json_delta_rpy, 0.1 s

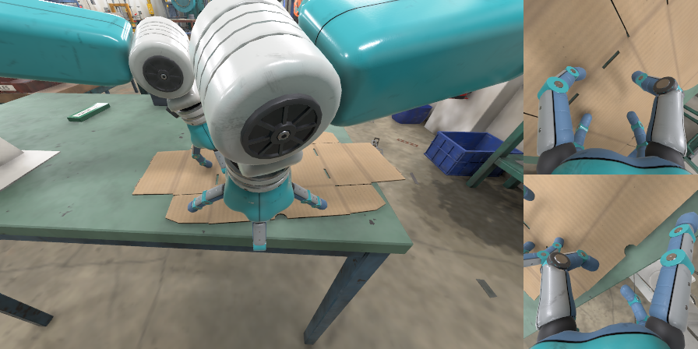R 356 5 38, 37 2 -93, -93 -3 -37, 45, tips 0 -29 111, 95 0 110, 0 29 111, -96 0 108. L 507 67 32, 35 -24 -90, 93 22 31, 85, tips 0 46 123, 52 0 124, 0 -53 123, -46 0 123. Base. Head 0 40. Camera 161 0 269, 77 0 -64, 0 -100 0

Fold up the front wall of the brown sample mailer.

{"right": {"position": {"x": -8.8, "y": 0.9, "z": -0.2}, "rotation": {"roll": 0.0, "pitch": 0.4, "yaw": -0.3}}, "left": {"position": {"x": -2.4, "y": -0.2, "z": 0.8}, "grip": 0.77, "index": {"index_x": -2.1, "index_y": 0.0, "index_z": -1.2}, "middle": {"middle_x": 0.0, "middle_y": 1.2, "middle_z": 0.1}}}
